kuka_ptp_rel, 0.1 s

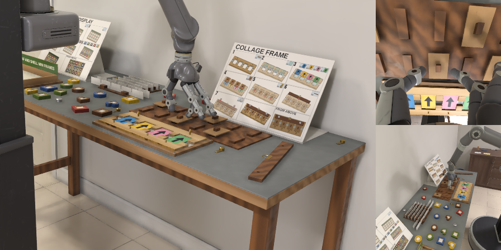R joints 0 62 -19 95 27 34 51, 601 -140 53, 0 0 -100, -19 -98 0, 58, tips 0 -42 176, 30 125 156, 0 40 178, -30 125 157. Torso joints 923. Base. Camera -802 -980 539, 82 47 -32, 51 -86 6

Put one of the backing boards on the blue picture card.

PTP_REL {A1 0.02, A2 0.09, A3 0.06, A4 -0.08, A5 -0.06, A6 -0.03, A7 -0.14}
GRIP(58.7)
